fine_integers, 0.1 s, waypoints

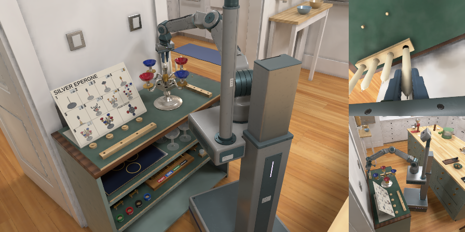R 743 137 166, 21 2 -98, -8 100 0, 16. Base. Camera -857 609 839, 79 -25 -55, -34 -94 -7
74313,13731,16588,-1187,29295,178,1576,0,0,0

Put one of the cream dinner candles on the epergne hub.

70095,13662,23647,4092,29094,-430,0,-80,0,0
